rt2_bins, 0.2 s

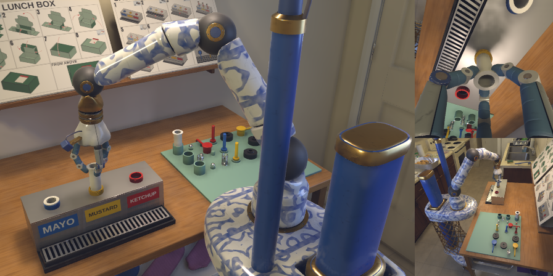R 394 368 187, 5 4 -100, 100 -2 5, 24, tips 0 -17 146, 19 11 146, -18 11 146. Base. Camera -550 630 790, 73 -49 -47, -54 -84 2

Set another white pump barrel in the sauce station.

0 127 130 120 124 126 128 238 128 128 128 128 128 128 128 128 128 128 128 128
